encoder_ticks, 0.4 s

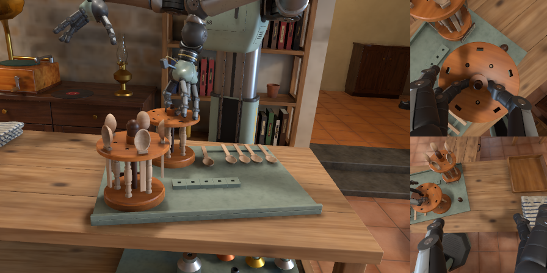R joints 102 79 -80 128 -73 0 -152, 523 -302 354, 52 25 -81, 42 -91 -1, 126, tips 0 -76 145, 23 103 129, 0 74 147, -23 103 129. L joints 103 17 -112 109 -64 -15 -113, 539 19 177, 36 -9 -93, -38 -92 -6, 27, tips 0 23 144, 23 -78 145, 0 -22 147, -23 -78 145. Torso joints 826. Base. Camera 1376 484 451, -86 -36 -35, -41 91 6
3207,2942,1140,3505,1212,2049,314,126,0,-76,145,23,103,129,0,74,147,-23,103,129,3225,2246,776,3292,1320,1879,767,27,0,23,144,23,-78,145,0,-22,147,-23,-78,145,826,0,0,2048

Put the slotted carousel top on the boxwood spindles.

3207,2942,1140,3506,1212,2049,314,126,0,-75,145,23,102,129,0,74,147,-23,102,129,3225,2245,776,3291,1318,1879,767,28,0,24,144,23,-78,145,0,-23,147,-23,-77,146,826,0,0,2048
